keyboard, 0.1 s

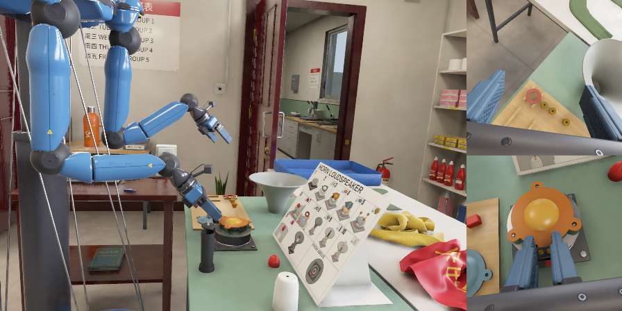R -33 398 1099, 70 71 10, 15 0 -99, 20. L -39 217 1550, 61 70 38, 61 -11 -78, 94. Base. Camera 493, 1 18 98, 100 -5 0

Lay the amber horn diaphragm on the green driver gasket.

R> f6 w1 x20
